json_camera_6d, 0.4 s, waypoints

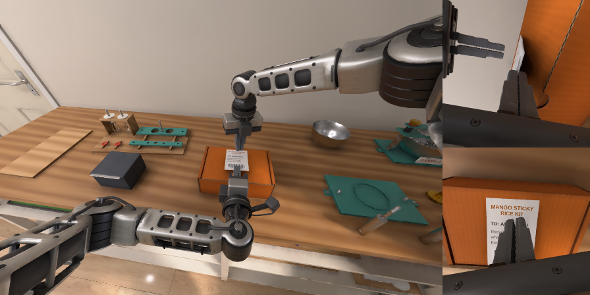R 62 -4 542, -1 74 67, 98 -12 15, 2. L 49 72 491, 8 -53 84, -1 85 53, 0. Base. Head 0 42. Camera 484, 0 -74 -67
{"right": {"position": [0.062, -0.004, 0.542], "rotation": [-0.190, -0.659, 0.728, 0.982, -0.121, 0.147], "gripper": 0.002}, "left": {"position": [0.049, 0.072, 0.491], "rotation": [0.996, 0.055, -0.065, -0.012, 0.845, 0.535], "gripper": 0.000}, "base": [0.000, 0.000, 0.000], "head": [0.001, 0.735]}

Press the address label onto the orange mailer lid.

{"right": {"position": [0.057, 0.017, 0.563], "rotation": [0.074, -0.667, 0.742, 0.997, 0.047, -0.058], "gripper": 0.006}, "left": {"position": [0.048, 0.073, 0.492], "rotation": [0.996, 0.056, -0.065, -0.013, 0.846, 0.533], "gripper": 0.000}, "base": [0.000, 0.000, -0.001], "head": [0.001, 0.734]}
